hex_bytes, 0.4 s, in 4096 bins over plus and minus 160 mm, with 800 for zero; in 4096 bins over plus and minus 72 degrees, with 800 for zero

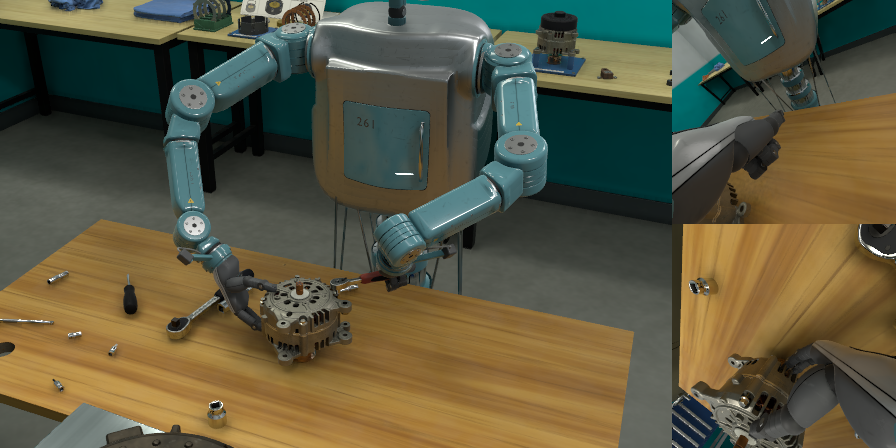R -129 864 1236, 87 0 -49, -1 100 -1, 80, tips 21 -1 125, 22 94 125, 3 94 125. L 114 861 1245, 16 99 -1, 30 -6 -95, 0, tips 54 -100 78, 24 -43 56, 5 -41 53. Base. Camera 958, -1 48 87, 100 1 0

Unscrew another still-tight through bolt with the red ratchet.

8008008008008008005328008008008008008008008008007114797A587E83A44BFFF800800800800800800800800800800800800
